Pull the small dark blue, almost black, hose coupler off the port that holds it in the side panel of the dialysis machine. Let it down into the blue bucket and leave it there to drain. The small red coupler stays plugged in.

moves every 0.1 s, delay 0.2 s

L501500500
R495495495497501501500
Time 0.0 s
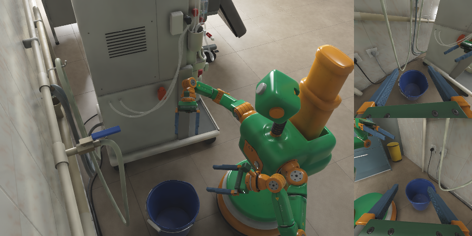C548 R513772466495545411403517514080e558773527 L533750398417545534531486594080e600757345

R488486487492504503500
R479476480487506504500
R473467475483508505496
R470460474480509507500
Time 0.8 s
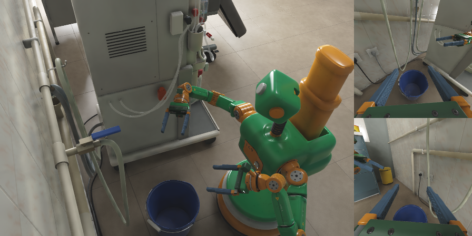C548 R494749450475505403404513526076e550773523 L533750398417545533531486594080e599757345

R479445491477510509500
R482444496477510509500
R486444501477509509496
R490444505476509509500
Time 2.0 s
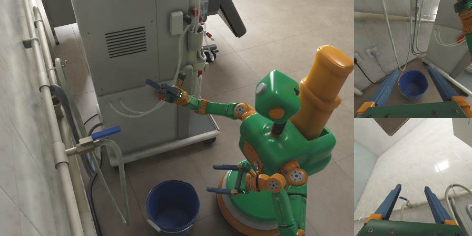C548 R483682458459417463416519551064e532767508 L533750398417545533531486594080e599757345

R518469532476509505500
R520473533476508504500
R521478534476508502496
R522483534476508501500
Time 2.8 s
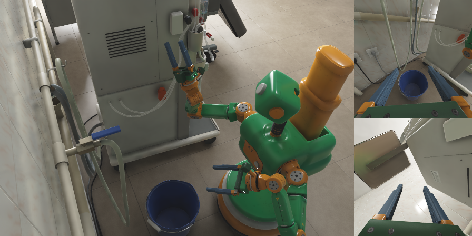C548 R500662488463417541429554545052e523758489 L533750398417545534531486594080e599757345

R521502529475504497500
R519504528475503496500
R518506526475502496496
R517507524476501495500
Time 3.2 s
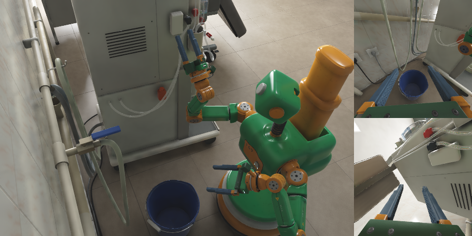C548 R509663501461440570434571525048e522747476 L533750398417545534531486594080e599757345

R515508521476500494500
R513508519477499493500
R511507517479499493496
R508505513482498493500
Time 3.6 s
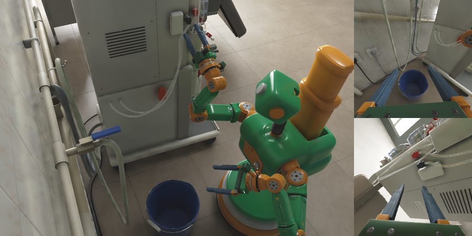C548 R515666510457471585442581498044e526732467 L533750398417545534531486594080e599757345

R505503509487498495500
R504502506493499497500
R502501503497500499500
R501500501499500500500
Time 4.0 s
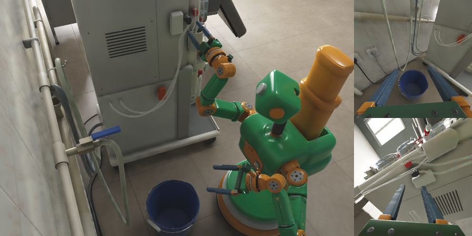C548 R517667513454489588448583483044e532722465 L533750398417545534531486594080e599757345

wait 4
R501500501
hold
hold
R496500508
R491499516
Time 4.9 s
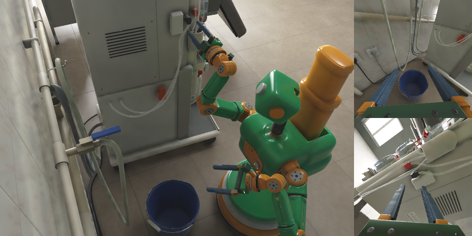C548 R517667513454490588448583483044e532721466 L533750398417545534531486594080e599757345

R489499521
R489499522
R490500522
R493501520
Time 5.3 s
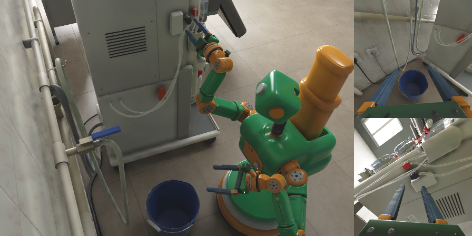C548 R512667521454490588448584483044e530722470 L533750398417545534531486594080e600757345

R498503517
R502504515
R505505512
R506505508
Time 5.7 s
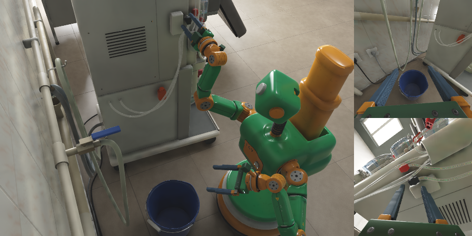C548 R511668529454490588448584483044e529723474 L533750398417545534531486594080e600757345

R505503504
hold
hold
hold
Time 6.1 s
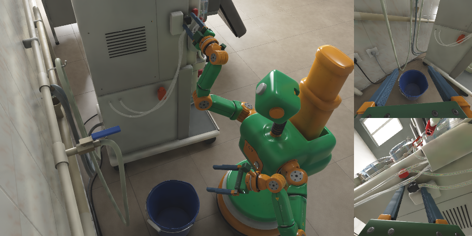C548 R512669531454489588448584483044e528724475 L533750398417545534531486594080e599757345

R501500500500500500460
R501500500500500500460
R501499501500500501465
hold
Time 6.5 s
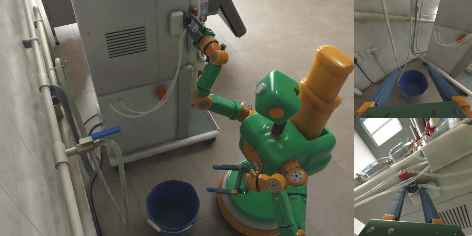C548 R512669531454490588448584483034e528724475 L533750398417545534531486594080e599757345

R502499499
R502499497
R503499495
R504499493 L501500499
R505499491
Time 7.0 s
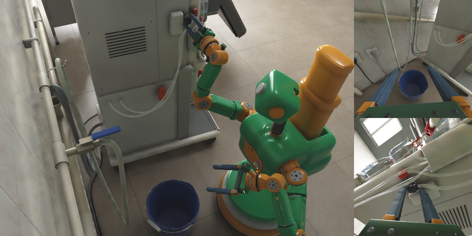C548 R512669531454490588448584482034e528724475 L533750399418546533531486594080e599757345

R506499489
R506499487
R507499486
R508499484
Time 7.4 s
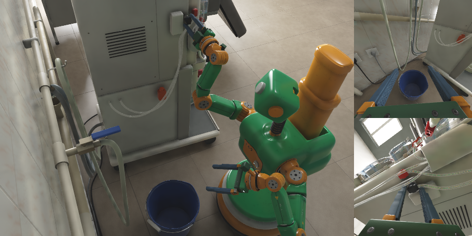C548 R512669531454490588448584482034e529723474 L533750399418546533531486594080e600757345

R503501494 L500500501
R500502499
R501500499 L500499501
L501499499
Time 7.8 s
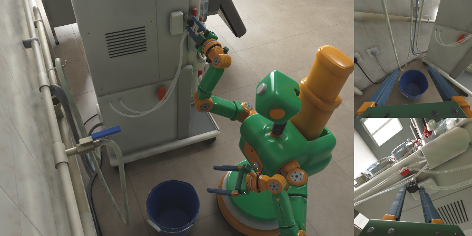C548 R514669526454489588447583482034e529724472 L533750398417545534531486594080e599757345

hold
hold
R501500491501500499500
R501501480502499498500
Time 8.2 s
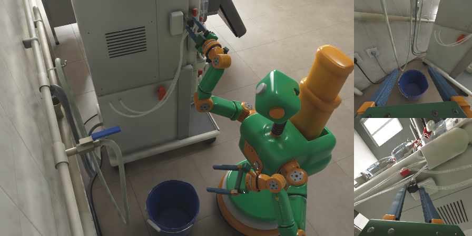C548 R514669526454489588447583482034e529724472 L533750398417545534531486594080e599757345

R497504470505497496500 L501500500
R490507465510494493500
R486511461512493490500
R484513459513492489500
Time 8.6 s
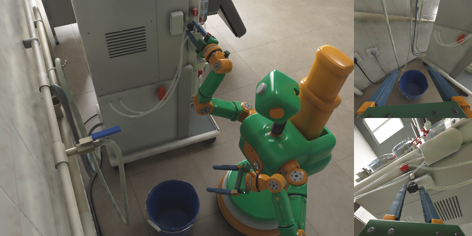C548 R512671514449485585453588488034e528728466 L533750398417545533531486594080e600757345

R483516459513492489500e497521488
R483518461513492489500e498523488
R483520462513491488500e502526481
R483521462513491488500e505524480
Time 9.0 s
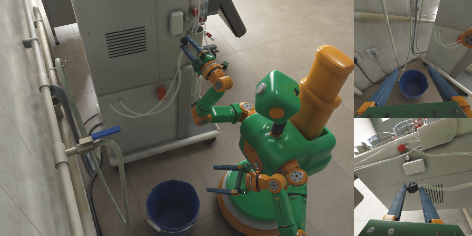C548 R506677498438479576467594500034e527738460 L533750398417545533531486594080e600757345

R483523464513492488500
R483524466512492488500
R483526467512491488500
R484527467512491488500
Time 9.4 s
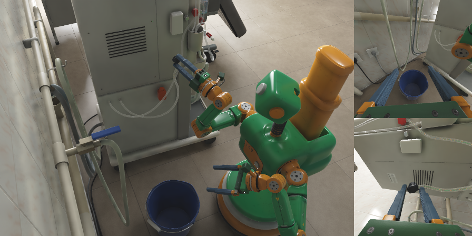C548 R498687481426477562483597516034e529749454 L533750398417545533531486594080e600757345

R484528468512491488500
R484530469512491488500
R484531471512491488500
R485533472512491488500
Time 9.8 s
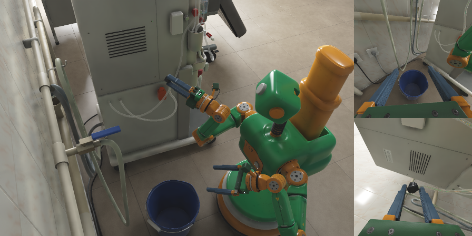C548 R491701465413481546498594535034e531759452 L533750398417545534531486594080e600757345

R486533473512491488500
R486534473512490488500
R487536474511490487500
R488537476511490487500
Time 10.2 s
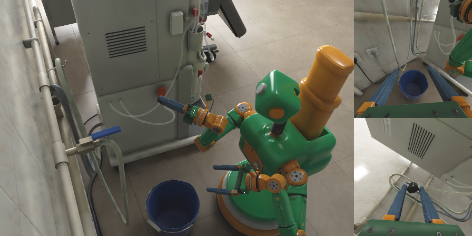C548 R485714454406489533507586551034e534768452 L533750398417545534531486594080e600757345

R489537477511490488500
R490538478511490488500
R491539479511490487500
R491539480511490487500
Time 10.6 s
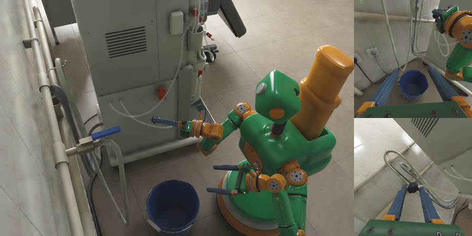C548 R480730443402502518513574566034e537776453 L533750398417545534531486594080e600757345

R492540481511490487500
R494541482510490487500
R495542483510489487500
R496542485510489487500
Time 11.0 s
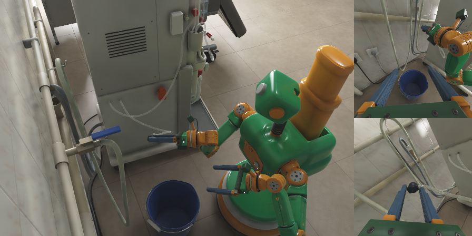C548 R476748435402519505515558580034e540782455 L533750398417545534531486594080e600757345

R497542485510489487500
R499542486510489488500
R500543488509489488500
R501543489509489487500
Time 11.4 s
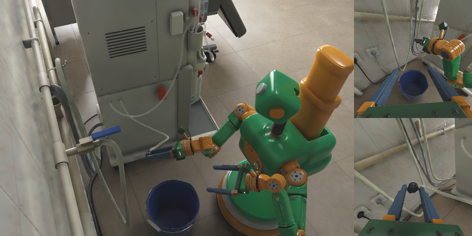C548 R475767428407537494511542590034e542786459 L533750398417545534531486594080e600757345

R503543489509489486500
R504543490509489487500
R506543492509489487500
R507543493509489487500
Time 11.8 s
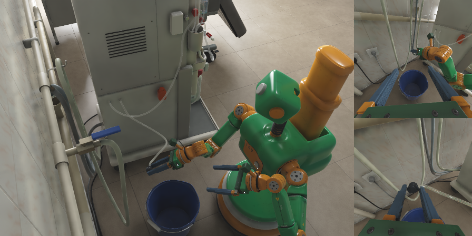C548 R475786423418556486503528596034e543789461 L533750398417545534531486594080e600757345

R509543494509489487500
R511543496509488487500
R512542497508488487500
R514542497508488487500
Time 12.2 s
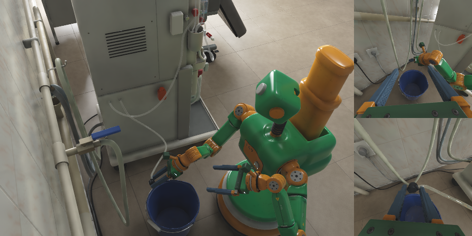C548 R479805420433572483490514599034e544790464 L533750398417545534531486594080e600757345

R516541498508489488500
R516539500507489489500
R515533501506490490500
R512525501505493492500
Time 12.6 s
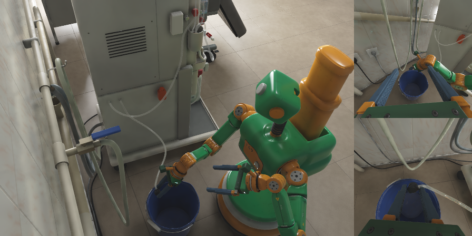C548 R485824419451585483475505597034e544792466 L533750398417545534531486594080e600757345

R507513501503496496500
hold
hold
hold
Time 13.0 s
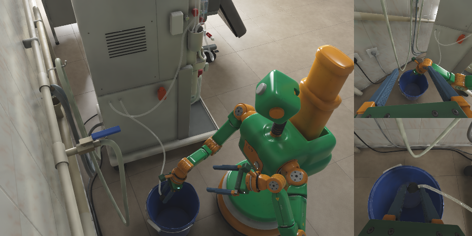C548 R489833419461591484466502594034e544792466 L533750398417545534531486594080e600757345

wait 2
R500499500
hold
R500499500
hold
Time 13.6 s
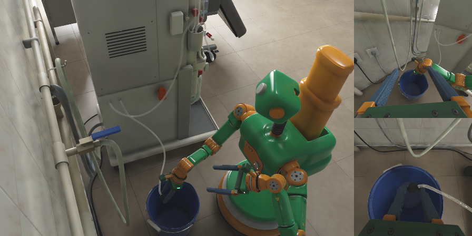C548 R489832419461591484467502594034e544792466 L533750398417545534531486594080e600757345

hold
R500500500
R500504500e501505498 L500505501e500506500
R500512500e501513498 L500513501e500514500
R501520500e500519500 L500520500e501520500
R501525500e500521501 L501524500e503524500
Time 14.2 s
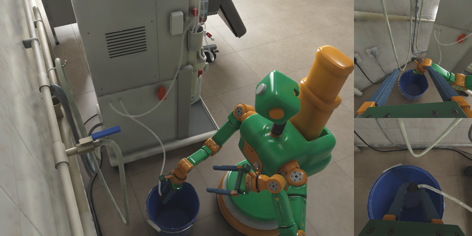C548 R489836419461591484466502594034e544794465 L533754398417545534531486594080e600759345

R500523501e500521500 L501523501e502523500
R500521501e500521499 L500521501e501522500
R500520500e500520499 L500520500e500521500
R500519500e499520500 L501519500e499520500
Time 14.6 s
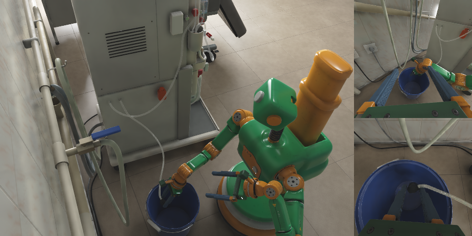C548 R489845419461590484466502594034e545803466 L533763398417545534531486594080e601769345

R501514500e498519499 L501515501e496517500
R501507501e499512499 L500507501e496510501
hold
hold
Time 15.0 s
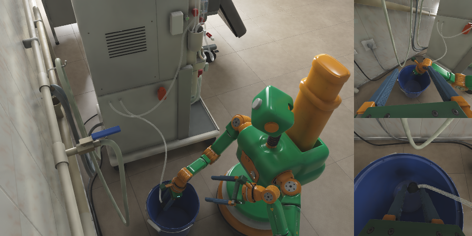C548 R489852419461590484466502594034e544811466 L533769398417545534531486594080e599776345

hold
hold
R500500500
R500504500
